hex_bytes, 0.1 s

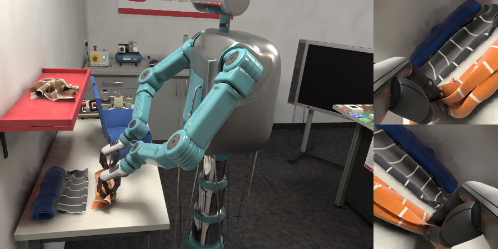R -294 720 1230, -12 99 -2, -98 -12 -18, 0, tips 15 36 125, 19 51 126, 5 51 126. L -254 724 1044, -11 99 -2, 98 11 18, 0, tips 13 -36 124, 24 -44 124, 5 -51 125. Base. Camera 768, 2 37 93, 100 -6 0

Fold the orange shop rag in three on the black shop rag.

7F78397A679A7FC7FAFFF8008008008008008008008008007F57C379F86D801801FFF800800800800800800800800800800800800
